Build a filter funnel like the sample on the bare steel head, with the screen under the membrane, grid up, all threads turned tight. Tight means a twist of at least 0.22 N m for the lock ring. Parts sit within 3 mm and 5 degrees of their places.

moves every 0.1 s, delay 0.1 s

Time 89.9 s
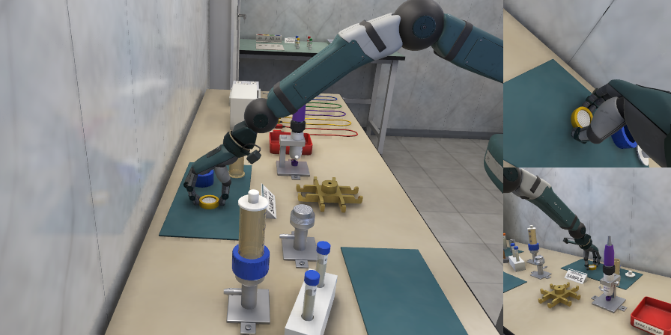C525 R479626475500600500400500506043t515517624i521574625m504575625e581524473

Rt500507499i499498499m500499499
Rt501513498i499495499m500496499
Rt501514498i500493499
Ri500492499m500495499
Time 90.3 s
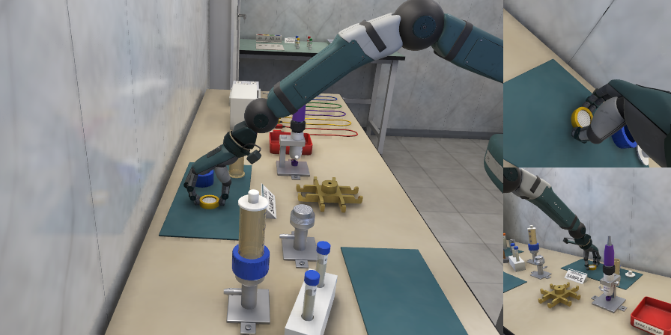C525 R479626475500600500400500506041t515518624i521574625m504575625e581524473

R500498500i500491499m500494499
R500492500
R501485499
R504476497500499500500
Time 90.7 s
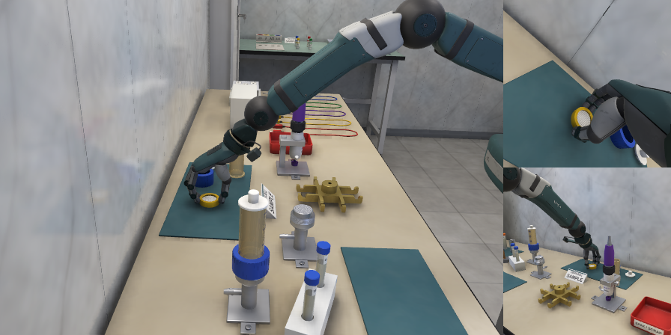C525 R479623475500600500400500506040t515518624i521573625m504574625e582522473

R508471493
R517471485500498500500
R525475478500497500500
R532478473500495499500
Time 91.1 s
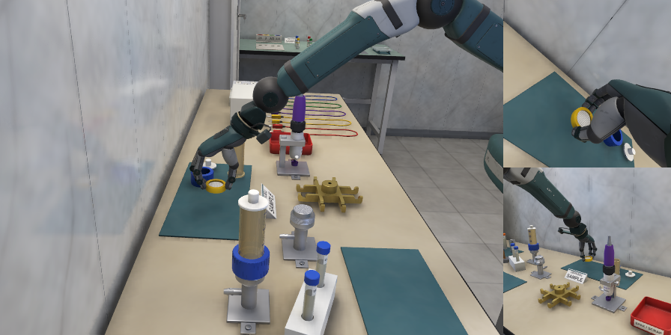C525 R485612470499600500400499503040t515518624i521573625m504574625e586513471

R536480469500495499500
R537481467500494500500
R538483466500494499500
R539484465500494499500
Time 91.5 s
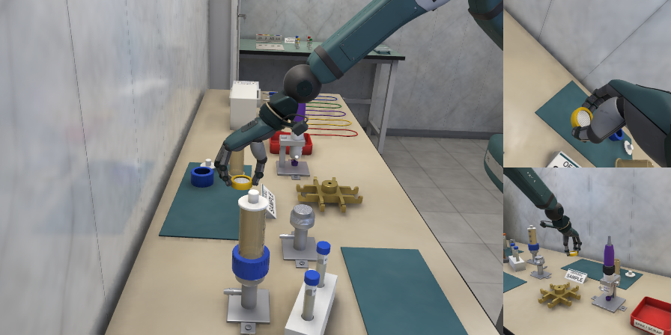C525 R500604458499600500400499495040t515518624i521573625m504574625e597499467

R538485465500493499500
R538487466500493499500
R537489467500493499500
R532494470500494499500
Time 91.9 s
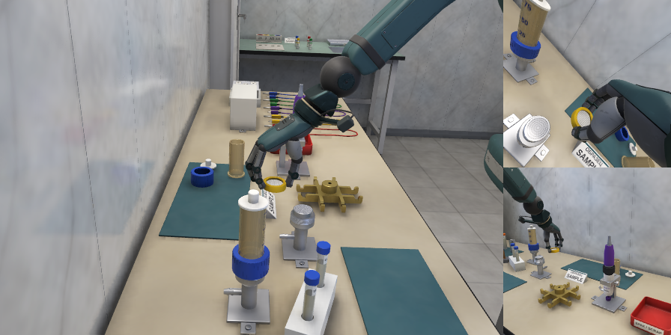C525 R517598444500600500401500485040t515518624i521573625m504574625e610489462

R527499474500495499500t500513498
R520503481500496500500
R514504487500497500500
R507503492
